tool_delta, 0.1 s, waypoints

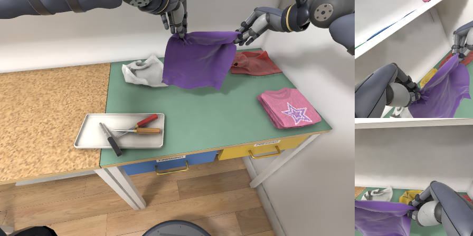R 184 263 519, -64 76 12, 3 -13 99, 0, tips 15 40 124, 25 48 125, 5 48 126, -13 47 121, -28 49 109. L 14 220 476, 21 94 28, -21 32 -92, 0, tips 14 -40 125, 19 -53 126, 4 -51 125, -12 -47 122, -28 -49 109. Base. Head 5 52. Camera 1342, 0 79 62, 100 0 0

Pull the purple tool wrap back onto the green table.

R510494468497492497500t502522491i495488495m500494496r500500500l501500500 L499505509496511513501t504476490i500515494m501505497r500499500l500500500 B499500500 E497498
